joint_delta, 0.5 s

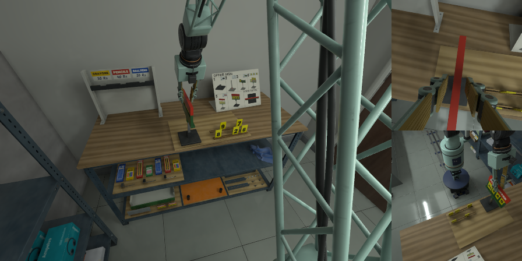R joints -4 22 109 -2 25 4, 836 55 304, 41 1 -91, 4 -100 0, 40. Torso joints 89. Base. Camera 63 190 710, 76 -18 -63, -23 -97 0

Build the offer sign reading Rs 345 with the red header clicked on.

R500480479504541496500 B500500500
